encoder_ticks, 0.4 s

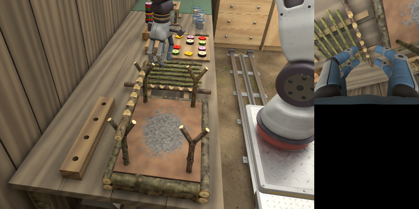R joints 29 21 114 1 46 -100, 711 -229 975, 0 1 -100, 32 95 1, 38, tips 19 -27 147, 18 27 147, -18 27 146, -18 -27 146. Torso joints 397. Camera 590 629 1435, 12 -78 -62, -99 -16 0
2373,2282,3341,2054,2574,910,38,19,-27,147,18,27,147,-18,27,146,-18,-27,146,397

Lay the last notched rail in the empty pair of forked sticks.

2396,2393,3368,2047,2434,678,38,19,-27,147,18,27,147,-18,28,146,-18,-27,146,397
